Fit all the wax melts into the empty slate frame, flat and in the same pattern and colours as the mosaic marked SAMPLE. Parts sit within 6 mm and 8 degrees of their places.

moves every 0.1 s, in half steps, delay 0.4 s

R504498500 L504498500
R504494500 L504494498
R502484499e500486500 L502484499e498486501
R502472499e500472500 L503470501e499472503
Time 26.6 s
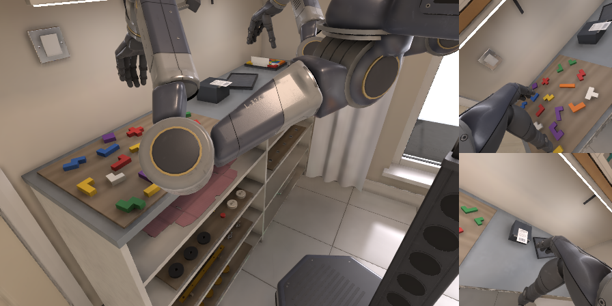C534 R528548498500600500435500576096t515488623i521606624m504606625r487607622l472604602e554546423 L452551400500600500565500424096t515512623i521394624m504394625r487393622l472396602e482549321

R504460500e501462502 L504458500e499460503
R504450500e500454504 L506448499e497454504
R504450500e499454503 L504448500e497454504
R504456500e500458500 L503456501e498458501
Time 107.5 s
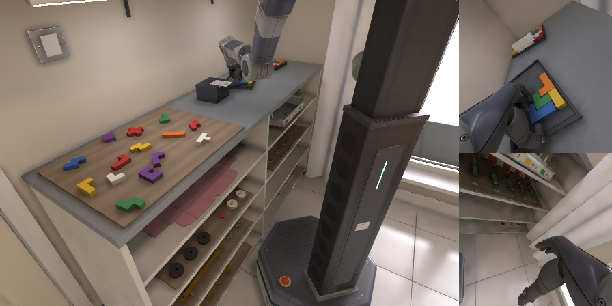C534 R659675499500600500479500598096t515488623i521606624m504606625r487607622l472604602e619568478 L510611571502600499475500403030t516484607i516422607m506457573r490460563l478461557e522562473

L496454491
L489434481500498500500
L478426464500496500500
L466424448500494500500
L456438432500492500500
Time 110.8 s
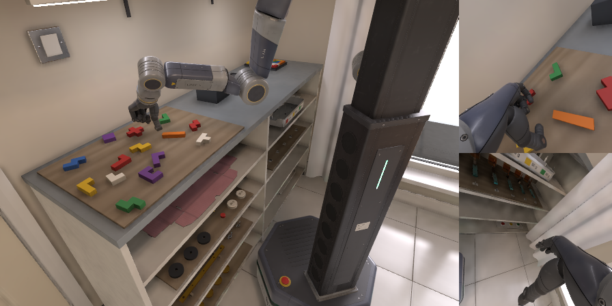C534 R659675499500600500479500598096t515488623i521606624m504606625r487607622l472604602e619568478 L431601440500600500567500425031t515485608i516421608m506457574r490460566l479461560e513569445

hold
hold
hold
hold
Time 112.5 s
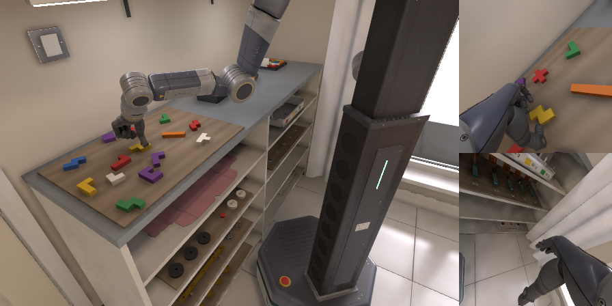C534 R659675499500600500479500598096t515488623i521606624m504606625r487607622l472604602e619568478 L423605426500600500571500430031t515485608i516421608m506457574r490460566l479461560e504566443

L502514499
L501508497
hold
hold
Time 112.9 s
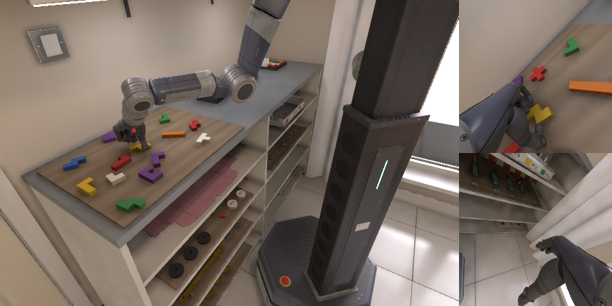C534 R659675499500600500479500598096t515488623i521606624m504606625r487607622l472604602e619568478 L423609426500600500571500430031t515485608i516421608m506457574r490460566l479461560e505566443

hold
Lt501496498i501505499
hold
hold
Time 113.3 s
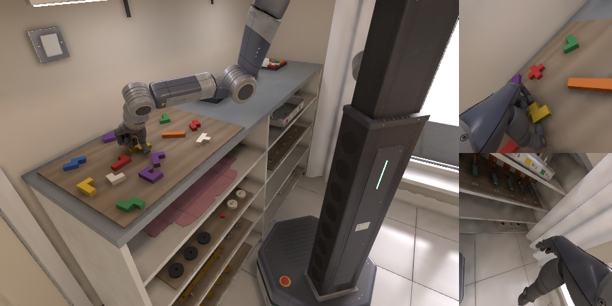C534 R659675499500600500479500598096t515488623i521606624m504606625r487607622l472604602e619568478 L423611426500600500571500430031t515485608i516421608m506457574r490460566l479461560e505566443

Lt500495500i500505500
Li500505500
Li500505500
Lt500500499i500501499
Lt501497499i501504498m500500497r500500498l500500498
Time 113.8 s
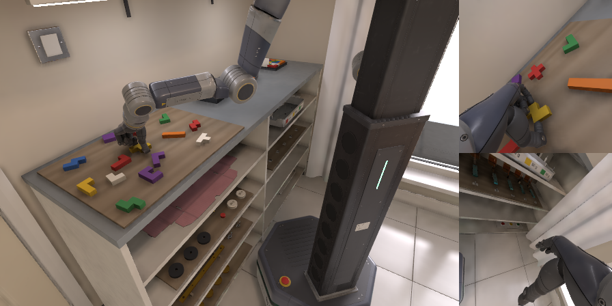C534 R659675499500600500479500598096t515488623i521606624m504606625r487607622l472604602e619568478 L423611426500600500571500430025t517481606i517426607m506457574r490460566l479461560e505566443

Lt500494498i501507497r500500497
Lm500500497l501500497
L504490498t500492498i501508498m500500497r500500497
L504478498m500500497r500500497l501499497
L502468499m500500497
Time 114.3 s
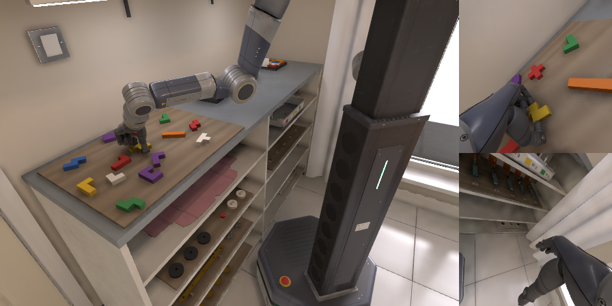C534 R659675499500600500479500598096t515488623i521606624m504606625r487607622l472604602e619568478 L423611426500600500571500430022t516480606i517429607m506457574r490460565l479461559e505566443

L502466499m500500497r500500497l500500498
L502474499m500500497l500500498
L502488499m500500497r500499497l500500498
hold
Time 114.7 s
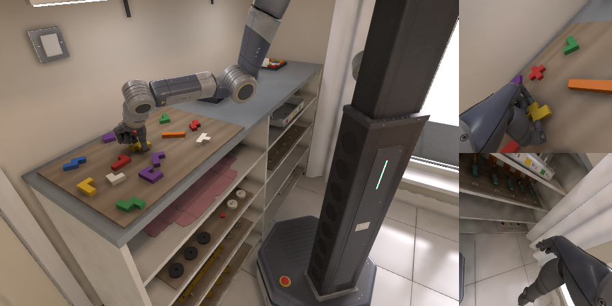C534 R659675499500600500479500598096t515488623i521606624m504606625r487607622l472604602e619568478 L424610426500600500571500430021t516479606i517429607m506457570r490460562l479461556e505566443

L502498499m500499498r500499498l500499498
hold
L505496506
L511490519500502500500m500499499r499499499l500499499
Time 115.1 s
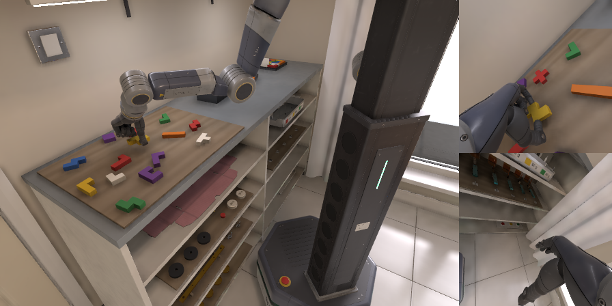C534 R659675499500600500479500598096t515488623i521606624m504606625r487607622l472604602e619568478 L423604426500600500571500430021t516478606i517429608m506457566r490460559l479460553e504566443

L521486539500506500500
L529482559500508500500
L538482577500512500500
L544484590502514499500
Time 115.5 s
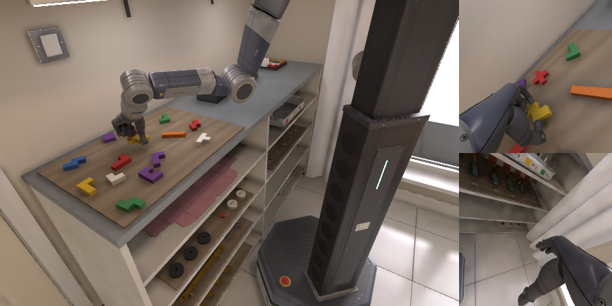C534 R659675499500600500479500598096t515488623i521606624m504606625r487607622l472604602e619568478 L424604427500600500571500430021t516478606i517429608m506456564r490459557l478459551e504566443

L549490596502516499500
L551494595500520500500
L551496595500520500500
L553496594502522499500
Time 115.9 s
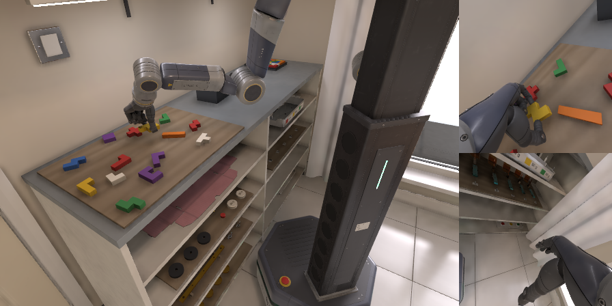C534 R659675499500600500479500598096t515488623i521606624m504606625r487607622l472604602e619568478 L431600442500600500565500424022t516478606i517429608m506455563r490458556l478459551e512569445

L554496594502524499500
L556498593502524499500
L556494593502524499500
L555486591500524500500
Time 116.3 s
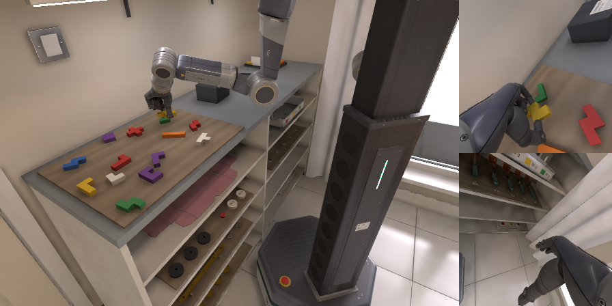C534 R659675499500600500479500598096t515488623i521606624m504606625r487607622l472604602e619568478 L442599464500600499554500416022t516478606i517429608m506455563r490458556l478459551e524571445

L556474588500524500500
L556464584502524499500
L555458585502524499500
L555460585502524499500
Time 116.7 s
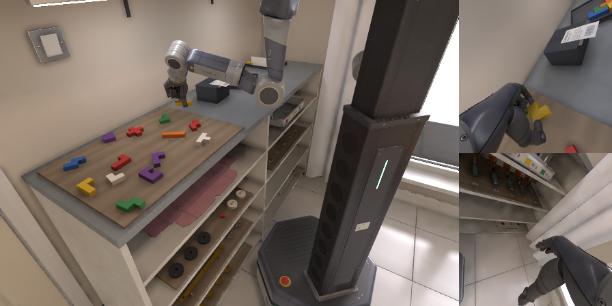C534 R659675499500600500479500598096t515488623i521606624m504606625r487607622l472604602e619568478 L454598486500600500537500407022t516478606i517429608m506455563r490458556l478459551e529572443

L557468586500524500500
L556478588500524500500
L557486590502522499500
L558492592502522499500
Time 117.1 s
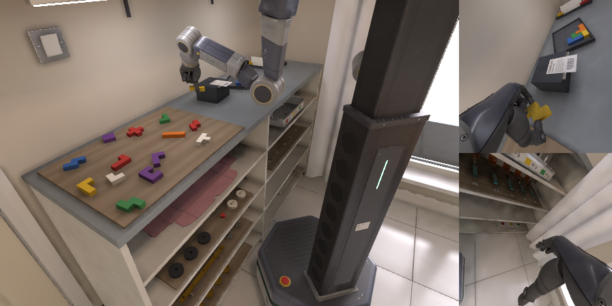C534 R659675499500600500479500598096t515488623i521606624m504606625r487607622l472604602e619568478 L466590506500600500519500402022t516478606i517429608m506455563r490458556l478459551e528572445

L556498593500520500500
L554500594500518500500
L553502594502516499500e496482551
L550504594502514499500
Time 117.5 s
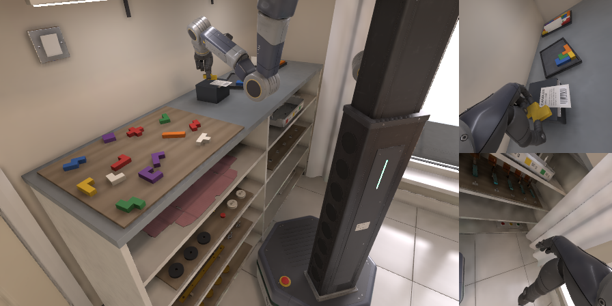C534 R659675499500600500479500598096t515488623i521606624m504606625r487607622l472604602e619568478 L477586524500600500503500400022t516478606i517429608m506455563r490458556l478459551e524570452

L550510594503512501500
L548518594503510501500
L545526594502508499500
L540534592502508499500
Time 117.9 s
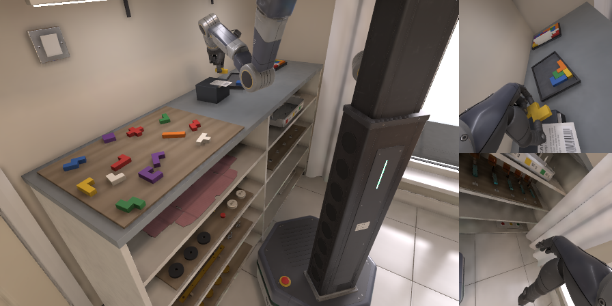C534 R659675499500600500479500598096t515488623i521606624m504606625r487607622l472604602e619568478 L490587548501600499487499401022t516478606i517429608m506455563r490458556l478459551e521567463

L534544579503506501500
L526552558
L516548537503502501500
L509536522
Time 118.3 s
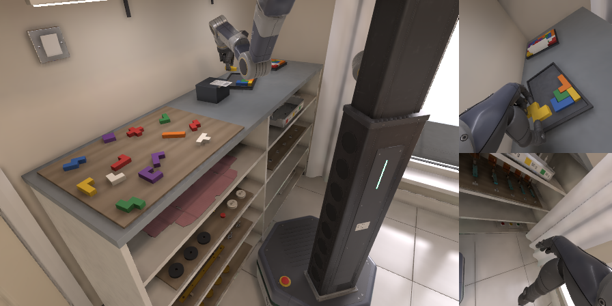C534 R659675499500600500479500598096t515488623i521606624m504606625r487607622l472604602e619568478 L501592570501600499479499402022t516478606i517429608m506455563r490458556l478459551e520561475

L503522512
hold
hold
hold
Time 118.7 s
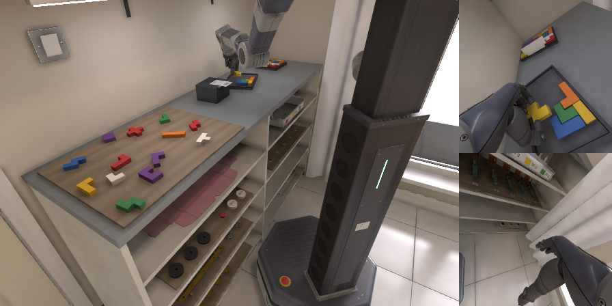C534 R659675499500600500479500598096t515488623i521606624m504606625r487607622l472604602e619568478 L506603582500600499476499403022t516478606i517429608m506455563r490458556l478459551e520554484

hold
L501498497
hold
hold
hold
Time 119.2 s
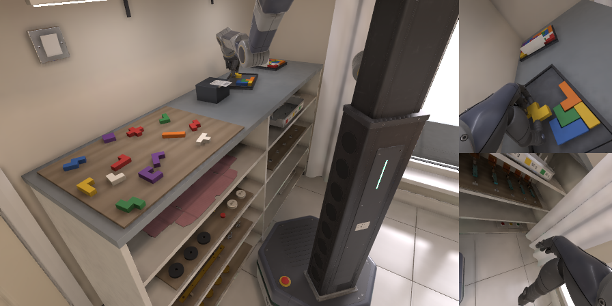C534 R659675499500600500479500598096t515488623i521606624m504606625r487607622l472604602e619568478 L506604583500600500476500403022t516478606i517429608m506455563r490458556l478459551e520554485

hold
hold
hold
L498498496
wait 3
L499502498499500498500
L498506496
L498508496499500498500
L501508497
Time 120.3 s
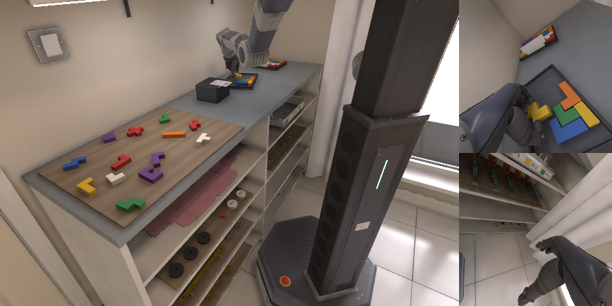C534 R659675499500600500479500598096t515488623i521606624m504606625r487607622l472604602e619568478 L506604583500600500476500403022t516478606i517429608m506455563r490458556l478459551e520554485

L499506498
L501506497
L503506496
L504508494
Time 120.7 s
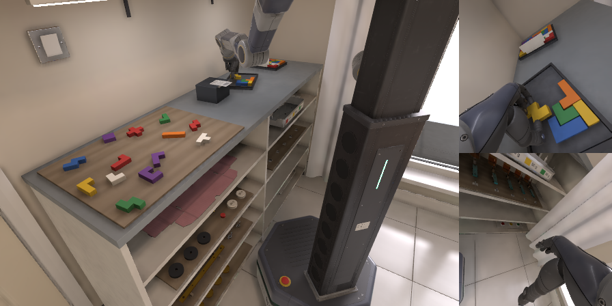C534 R659675499500600500479500598096t515488623i521606624m504606625r487607622l472604602e619568478 L506606583502600499476499403022t516478606i517429608m506455563r490458556l478459551e520553485

L502510495
L500510496
L501506497
L501502497
